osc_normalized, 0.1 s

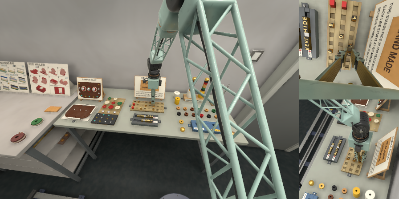R 770 265 47, 0 0 -100, 100 0 0, 16. Camera 64 219 660, 76 8 -65, 11 -99 0

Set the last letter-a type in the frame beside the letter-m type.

[0.000, 0.000, 0.019, 0.000, 0.000, 0.000, 0.84]
